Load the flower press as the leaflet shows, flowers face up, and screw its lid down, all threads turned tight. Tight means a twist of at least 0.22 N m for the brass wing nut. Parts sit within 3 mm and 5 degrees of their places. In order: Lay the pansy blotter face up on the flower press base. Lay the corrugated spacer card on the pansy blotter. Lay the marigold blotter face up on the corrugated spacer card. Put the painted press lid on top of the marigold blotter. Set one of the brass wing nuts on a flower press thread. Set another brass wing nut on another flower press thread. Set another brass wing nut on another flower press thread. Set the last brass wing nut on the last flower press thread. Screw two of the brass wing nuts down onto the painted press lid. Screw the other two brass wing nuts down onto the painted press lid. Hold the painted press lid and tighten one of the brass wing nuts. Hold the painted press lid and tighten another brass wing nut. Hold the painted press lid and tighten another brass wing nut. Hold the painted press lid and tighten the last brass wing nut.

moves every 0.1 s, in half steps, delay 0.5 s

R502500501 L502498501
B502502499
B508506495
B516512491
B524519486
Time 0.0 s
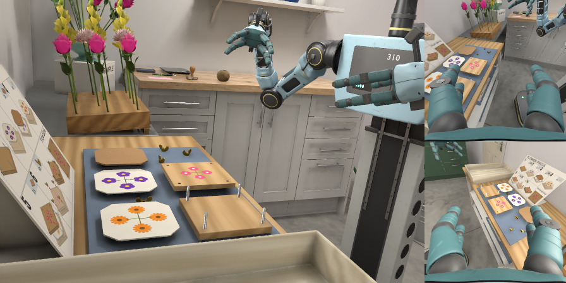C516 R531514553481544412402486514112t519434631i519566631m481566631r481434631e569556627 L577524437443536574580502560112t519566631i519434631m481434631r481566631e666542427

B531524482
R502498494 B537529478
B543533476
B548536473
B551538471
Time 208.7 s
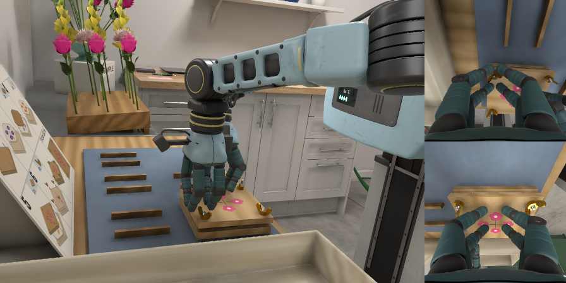C516 R512579438510594468595500531022t518480631i519518631m481519631r481481631e516540531 L503576409500600500464500593003t519509631i519491631m481491631r481509631e556502358

Rt501501501 L506532502500522500500e499506502
R502522501 L503524499500564500500
R502522501i500506503 L500512500500562500500
L500504500500514500500
R502522501499500497500 L500492500500466500500
L500476500500444500500
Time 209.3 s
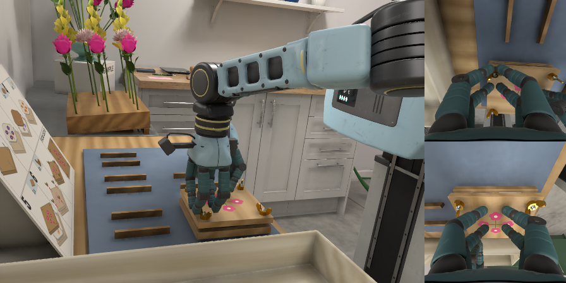C516 R512579438510594468595501531022t519481631i519519631m481519631r481481631e516540531 L505579410500600500467500594003t519509631i519491631m481491631r481509631e556503357

Rt501499500 L500470500500426500500
Ri500506502 L500476500500400500500
L499488502500374500500
L497496501500360500500
L499498502500352500500e496484509
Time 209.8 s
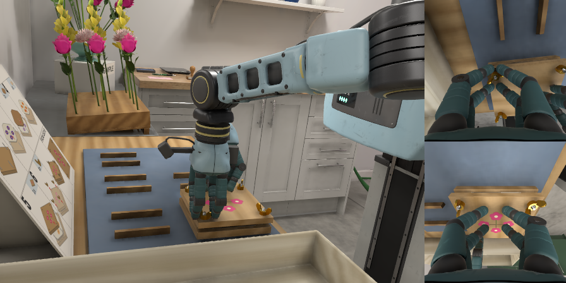C516 R512579438510594468595501531021t519481632i519519631m481519631r481481631e516540531 L505580410500600500477500597003t519509631i519491631m481491631r481509631e556503358

L500500500500350500500
L500500500500350500500
L500500500500350500500
Ri500507503 L500500500500348500500e498482511
L500500500500348500500
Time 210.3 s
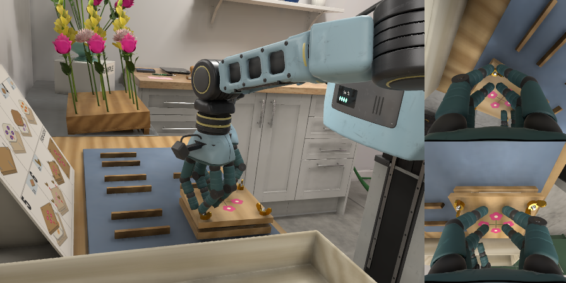C516 R512579438510594468595500531022t519481631i519519631m481519631r481481631e516540530 L505576410499600500411499546003t519509631i519491631m481491631r481509631e557499358

L500500500500348500500
L500500500501350498500
L499500502500350500500e499480513
Rt501498501 L499500502500350500500
L499510502500366500500
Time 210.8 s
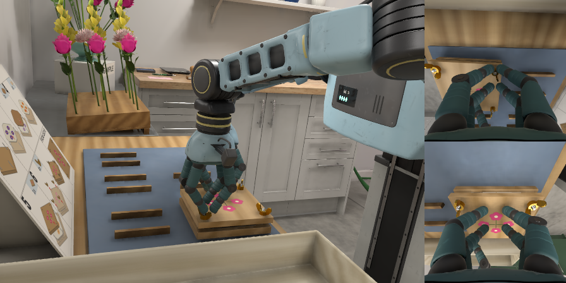C516 R512579438510594468595500531022t519481631i519519631m481519631r481481631e516540530 L505576410499600499415499447003t519509631i519491631m481491631r481509631e557496359

Ri500508503 L500526500500394500500
L500532500500452500500
L500524500500526500500
L500512500500588500500
L500504500500622500500
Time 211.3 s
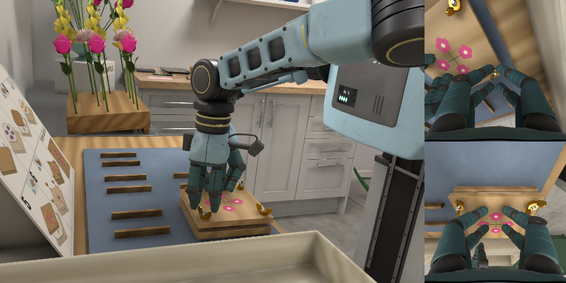C516 R512579438510594468595500531022t519481631i519519631m481519631r481481631e516540530 L505576410500600499502499400003t519509631i519491631m481491631r481509631e556492362

L500502500500636500500
L500502500500642500500e501514491
Ri500509503 L500502500500644500500t498502501m500498501
L500502500500644500500m500497501
L501500498500644500500t498503501
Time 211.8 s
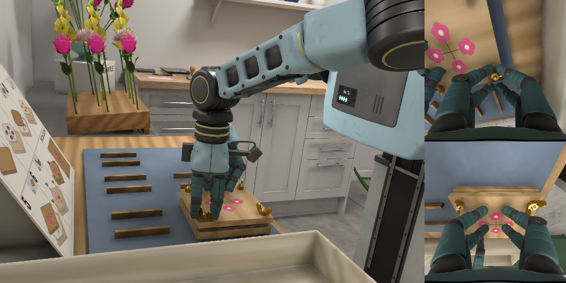C516 R512579438510594468595500531022t519481631i519519631m481519631r481481631e516540530 L505580410500600499487499401002t519508631i519491631m481492631r481509631e556495362

L501502498500644500500m500496502
L501502498500646500500t497504501
L499502497500646500500m500495502
L498502499500646500500t497505502m500494502
Ri500510503 L498502499500646500500m500493502e499512497
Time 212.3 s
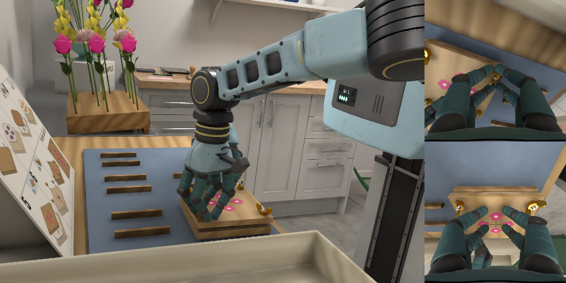C516 R512579438510594468595500531022t519481631i519519631m481519631r481481631e516540530 L505580410500600500411500455000t520507630i519491631m481493630r481509631e556498360

Ri500510504 L498502499500646500500t496506502m500492502
L498502499500648500500t496507502
L497502498500624500500m500491503
R502522501t501498501 L497500498500582500500t496508503m500490503
Ri500511503 Lt495509503m500489503
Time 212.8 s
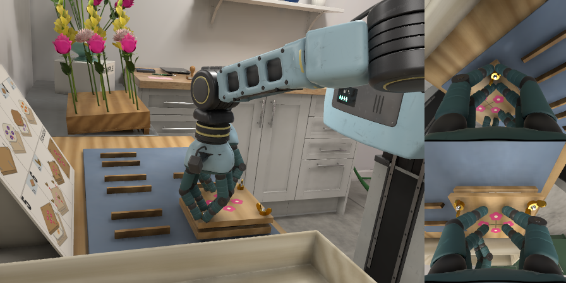C516 R512579438510594468595500531022t519481631i519519631m481519631r481481631e516540530 L506580410500600500413500549000t521506630i519491631m481494630r481509631e556501358

Lt494510503m500488504
Ri500512503 Lm500487504
Lt494510503m500486504
L497502501500506500500t494511503m500486504
Lm500485504
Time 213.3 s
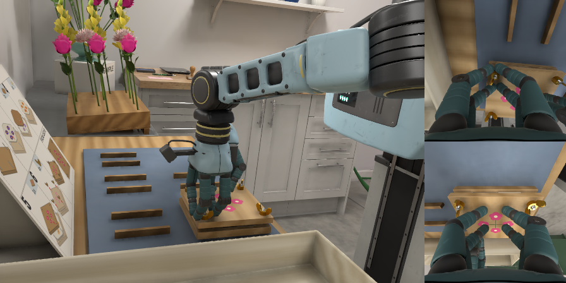C516 R512579438510594468595500531022t519480631i519518631m481519631r481481631e516540530 L506580410500600500466500594000t521506630i519491631m481495630r481509631e556503358

Ri500512503 Lt494511503m500484504
Lt493511503
Ri500513503 Lt493512503m500483505
L498502499500518500500
L498502499500542500500t493513503m500482505
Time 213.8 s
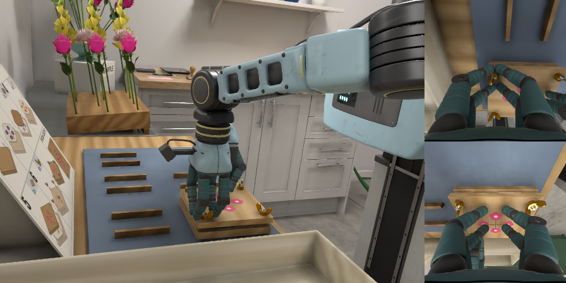C516 R512579438510594468595500531022t519480631i519519631m481519631r481481631e516540530 L506580410500600500468500595001t520507630i519491631m481494630r481509631e556503358

L497502501500552500500t492513503m500481505
L499502502500542500500
Lm500480505
Ri500513504
Rt501497501
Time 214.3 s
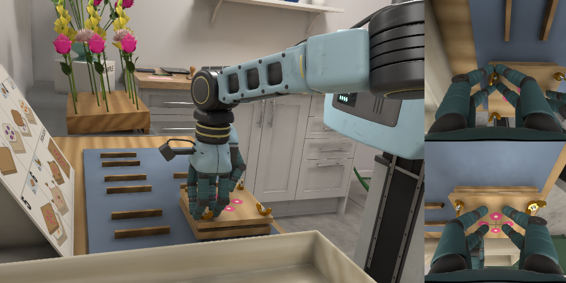C516 R512579438510594468595500531022t519481631i519519631m481519631r481481631e516540530 L506580410499600500474500597002t519508631i519491631m481494630r481509631e556503357

Lm500480504
Lt495511503m500480504
Lm500480504
Ri500514504 L502502501500518500500m500479505
L502502501500538500500t496511503
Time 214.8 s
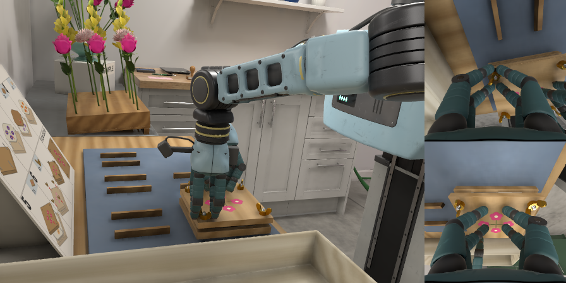C516 R512579438510594468595500531022t519481631i519519631m481519631r481481631e516540530 L505580410499600500489500599003t517509631i519491631m481492631r481509631e556503357

L500502500500544500500
Rt500496502 L499502502501536498500
Lt494513503m500477505
Lt494514503m500476505
Ri500515503 Lt493515503m500475505
Lt493516504
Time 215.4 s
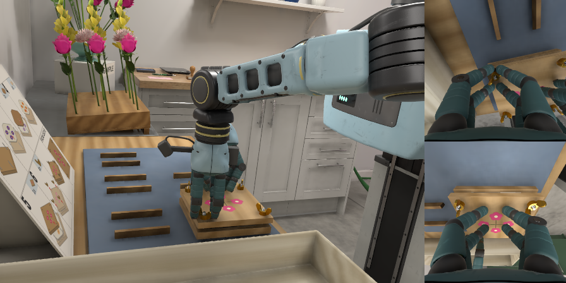C516 R512579438510594468595500531022t519481631i519519631m481519631r481481631e516540530 L505580410499600500498500600001t519508631i519491631m481493630r481509631e557504357

Rt501496501 Lt493517504m500474506
Ri500515503 L497502501500490500500m500473506e501490503
L497502501500456500500t492518504e501488503
L499502502500426500500m500472505
Ri500516503 L499502502500406500500t492517503m500472505
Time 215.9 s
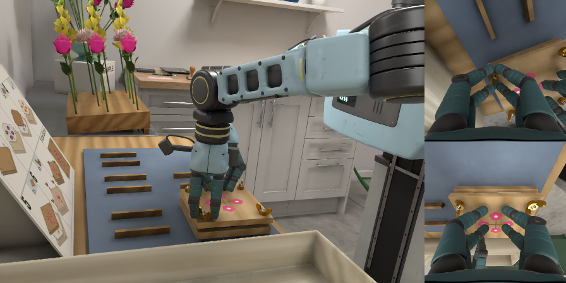C516 R512579438510594468595500531022t519481631i519519631m481519631r481481631e516540530 L506580410500600501507499600000t520506630i519491631m481494630r481509631e556504357

L502488501500416500500
L504460505500444500500t497511502m500493501
Rt500495501 L524442511t501498500m500515497
L558446521498492499500t505488498m500521496
Ri500515504 L594462534498502499500t506487498m500517497
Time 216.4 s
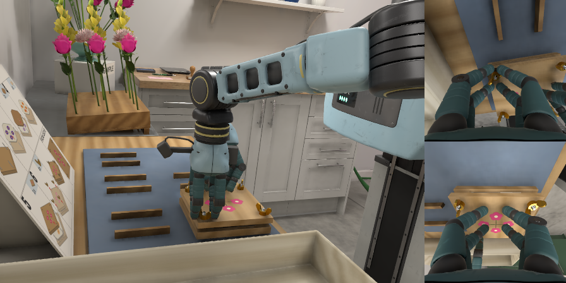C516 R512579438510594468595500531022t519481631i519519631m481519631r481481631e516540530 L505580410500600501474499596007t515514632i519491631m481480634r481509631e556502358

Rt500495502 L621480542500506500500t505490498m500510498
L633494545501508498500
L634504546501510498500m500502499e516480489
Ri500516504 L617516540
L591530532
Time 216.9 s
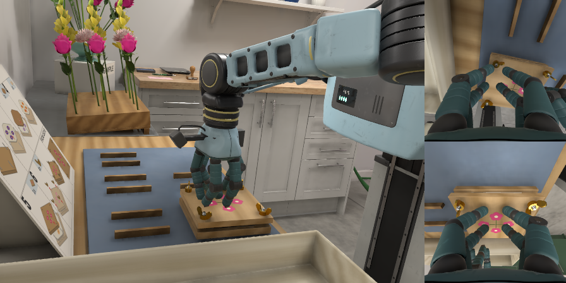C516 R512579438510594468595500531022t519481631i519519631m481519631r481481631e516540530 L512572413499600500452499588008t516514632i519491631m481486632r481509631e559497355

L560534522
L533524512499502497500
Rt501495502i500517504
hold
L502502501
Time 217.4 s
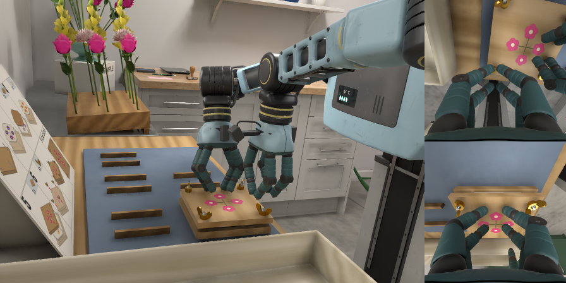C516 R512579438510594468595500530022t518481631i519519631m481519631r481481631e516540530 L536573421498600500456499590003t519510631i519491631m481491631r481509631e562493353

hold
hold
Rt500494501
hold
hold
L478502490
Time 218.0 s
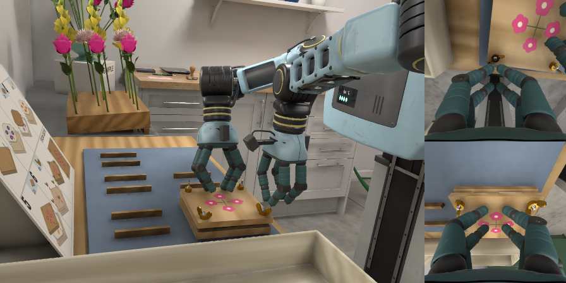C516 R512579438510594468595500531022t519481631i519519631m481519631r481481631e516540530 L541576422500600500457500590003t519510631i519491631m481491631r481509631e561494354

Ri500518504 L457502482
L455502481
L466504486
L481516493
Rt501494502i500519504 L492530497500506500500
L498528499500532500500
L500518500500562500500
L500508500500584500500e499502497
L500504500500594500500
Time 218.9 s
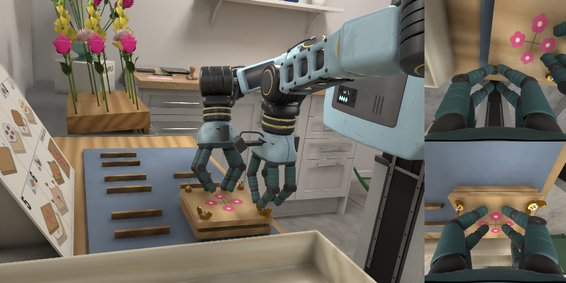C516 R512579438511594468595500531022t518480631i519519631m481519631r481481631e516540530 L535576420500600500457500590003t519510631i519491631m481491631r481509631e562496353

L499502502500598500500
Ri500520504 L500502500500590500500
L498500499500540500500
L498498499502482501500
L499484502500448500500
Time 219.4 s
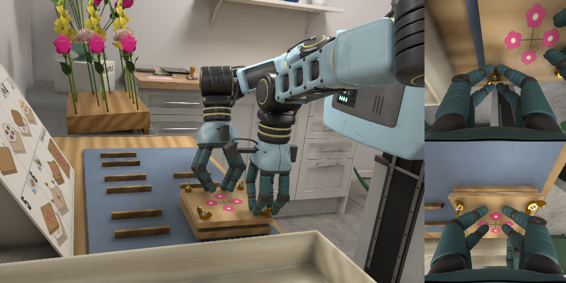C516 R512579438510594468595500531022t519480631i519519631m481519631r481481631e516540530 L534580419500600500489500599003t519510631i519491631m481491631r481509631e561498353

L499470502500436500500m500499501e507478500
L499472502500414500500e506476502
Ri500521503 L500482500500386500500e504478505
L500492500500366500500
L499498502500356500500
